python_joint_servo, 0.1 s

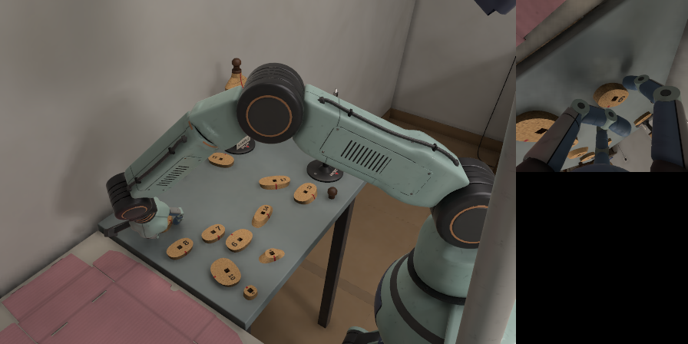R joints -21 51 76 -44 52 116, 594 110 830, 21 -45 -86, 36 -79 50, 58, tips 0 28 102, 36 21 146, -36 20 147. Torso joints 261. Base. Camera 37 634 1576, 37 -70 -61, -88 -48 1
arm.servo_j([-0.372, 0.891, 1.325, -0.769, 0.905, 2.030])
arm.gripper.move(0.058)
arm.move_thumb(0.000, 0.028, 0.102)
arm.move_index(0.036, 0.021, 0.146)
arm.move_middle(-0.036, 0.020, 0.147)
torso.move(0.261)
base.move(0.000, 0.000, 0.000)

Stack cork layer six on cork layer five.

arm.servo_j([-0.372, 0.890, 1.327, -0.770, 0.904, 2.031])
arm.gripper.move(0.056)
arm.move_index(0.033, 0.019, 0.147)
arm.move_middle(-0.032, 0.018, 0.147)
